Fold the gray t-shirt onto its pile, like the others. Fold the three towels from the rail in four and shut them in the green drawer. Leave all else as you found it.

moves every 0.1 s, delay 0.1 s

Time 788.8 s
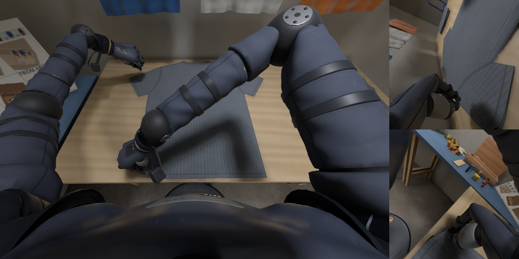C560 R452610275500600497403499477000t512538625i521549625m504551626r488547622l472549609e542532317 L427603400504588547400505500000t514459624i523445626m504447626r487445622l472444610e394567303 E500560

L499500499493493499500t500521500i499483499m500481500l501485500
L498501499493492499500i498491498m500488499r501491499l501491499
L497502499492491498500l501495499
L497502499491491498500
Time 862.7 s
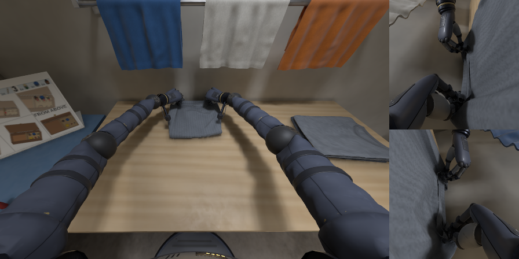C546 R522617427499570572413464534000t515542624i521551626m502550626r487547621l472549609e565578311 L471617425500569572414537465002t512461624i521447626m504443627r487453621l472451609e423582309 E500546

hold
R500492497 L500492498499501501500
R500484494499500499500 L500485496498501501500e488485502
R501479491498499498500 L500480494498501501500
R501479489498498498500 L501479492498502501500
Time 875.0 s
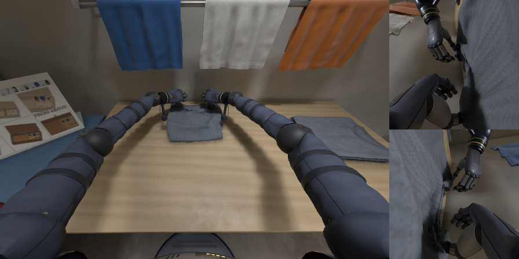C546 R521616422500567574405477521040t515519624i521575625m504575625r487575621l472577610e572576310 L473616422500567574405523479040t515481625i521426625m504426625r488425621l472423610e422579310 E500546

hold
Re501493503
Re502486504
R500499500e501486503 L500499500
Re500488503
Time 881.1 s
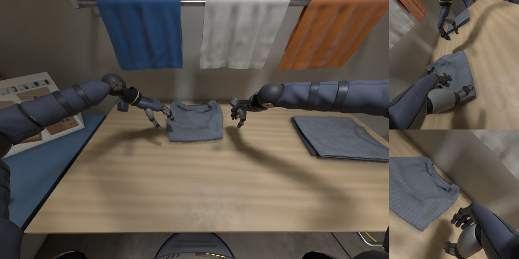C546 R546601359500600500482500598040t515519624i521575625m504575625r487575621l472577610e611529286 L456601356500600500406500466045t570436604i525375614m504377624r485390620l468407606e381555291 E500546

Lt485470477i501488488l496481487
Lm500493492r499491491l498492493
Lt494497499i501497496m500498497l499495494
Rt506503501i500505500m500501500 Li500499499
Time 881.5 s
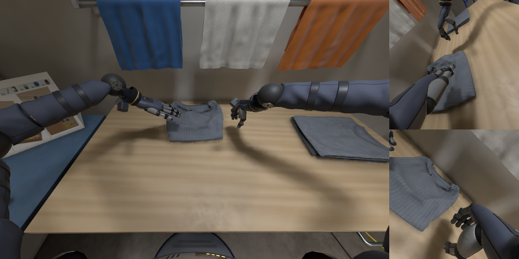C546 R546601359500600500482500598040t515519624i521575625m504575625r487575621l472577610e611529286 L456601356500600500406500466029t558396573i526357598m504347603r482356598l461381590e381555291 E500546

Rt531518497i502523499m500514503r500506501l500501499
Rt549539484i503545491m500541500r499526501l498508499
Rt547558467i505553480m500562488r497547493l492525492 Li500500499
Rt518564456i504543476m501561475r496557479l490535485 Li500499498
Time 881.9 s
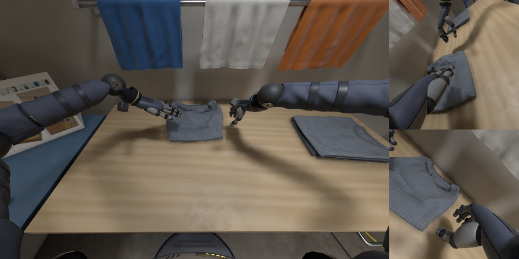C546 R546601359500600500482500598046t555543618i523607622m504601629r487591623l471581609e611529286 L456601356500600500406500466030t555396574i526356597m504347602r482356597l460377585e381555291 E500546

Rt494550462i503525481r496543477l491533481 Li500500499
Rt486528479i501512489m500517486r498523483l496520487
Rt491511491i501506494m500506495r499509491l498508493 Li500501501
Rt494504498m500503497l499506494
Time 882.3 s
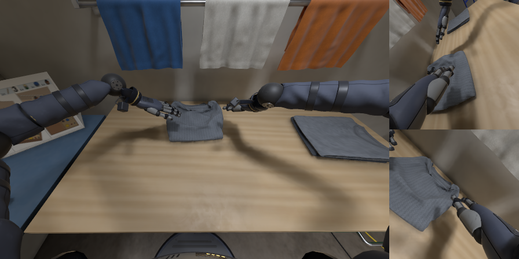C546 R546601359500600500482500598031t561601575i527642599m504651604r482642600l461619590e611529286 L456601356500600500406500466030t555396574i527357596m504347602r482356597l460377585e381555291 E500546

R498501501t496502500r500502498l499503496 L501501501500498500500
R495503503500499500500t497501501l499503496 L503503504500495500500
R493505504 L506505505499492500500
R492506505499499500500t499500500 L506506506499490500500
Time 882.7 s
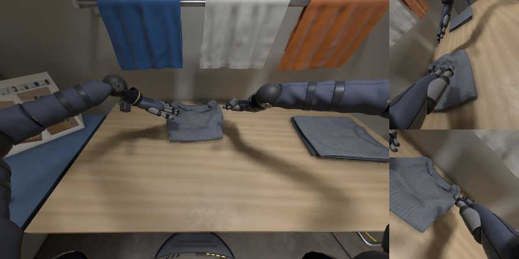C546 R544602360500600500482500598030t556604575i527644597m504653602r482645597l460622586e611530287 L457602357500600500408500461029t556396574i527357597m504347602r482356597l460377585e381555291 E500546

R492507506499498500500 L507507507500489500500
R491507507499498500500 L508508507500488501500
R490507507499498500500 L508508508499487501500
R490508507500498500500 L508507509499487500500
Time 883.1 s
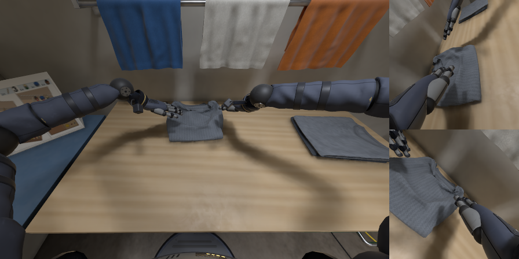C546 R541604363500600499479501598030t555604575i527644597m504653602r482645597l460623585e607531291 L460605360499600499416499445029t556396574i527357597m504347602r482356597l460377585e383555293 E500546

R489508507500498500500 L509508509500487500500
R489508508499498500500 L509508508500486500500
R489508508499498500500 L509509508500485501500
R489508508500498500500 L509509509500486501500
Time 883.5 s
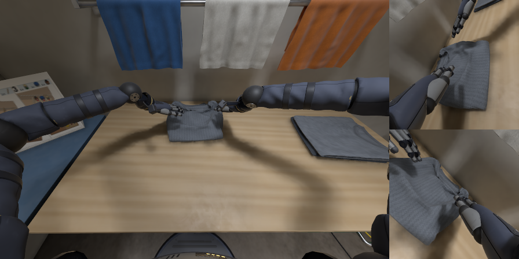C546 R536608366500600497476503597030t555604575i527644597m504653602r482645597l460623585e603532296 L464609364500600497430498429029t556396574i527357597m504347602r482356597l460377585e386554296 E500546

R489508508500498500500e489503509 L509508509499486500500
R489508508499498500500e488502509 L509508509499486500500
R490508508499498500500e489503508 L508508509500487501500
R490508507500498501500e489504508 L507508508500487501500
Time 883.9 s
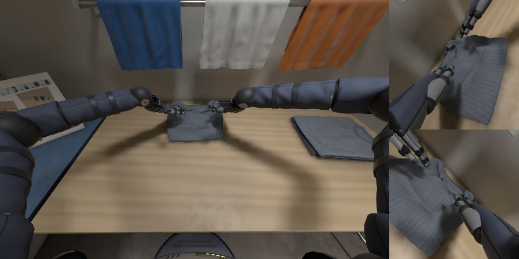C546 R531612369501600496473504596030t555604575i527644597m504653602r482645597l460623585e597534300 L468612368500600496446497416030t556396574i527357597m504347602r482356597l460377585e391555300 E500546

R491507506500498501500e491505507 L507507507499488500500
R492506506499498500500 L507506507499489500500
R492505506 L507506506500490501500
R492505505500499500500 L506506505500491500500
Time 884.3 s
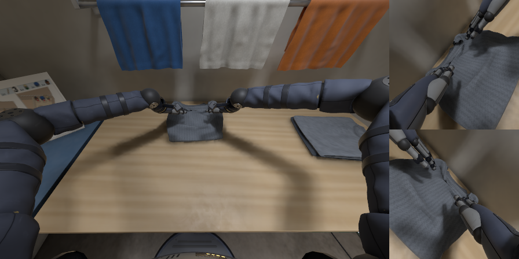C546 R527615372500600495470505595030t555604575i527644597m504653602r482645597l460623585e593536303 L471615371500600495462495407029t556396574i527357597m504347602r482356597l460377585e396556303 E500546

R495503503 L503504503500494500500
L502501501
hold
hold
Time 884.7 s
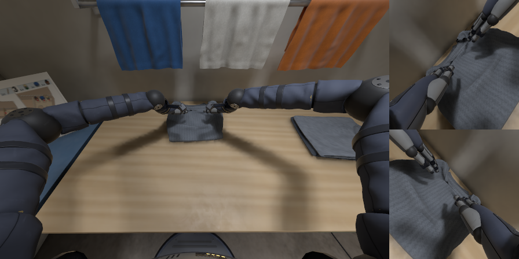C546 R525616373500600495469505595030t555604575i527644597m504653602r482645597l460623585e591537304 L472617372500600495469495405029t556396574i527357597m504347602r482356597l460377585e399556305 E500546

R500501500 L499500500
R500505502 L499505502
R500509504 L500509503
R500512505 L500512505
R500512505 L500512506
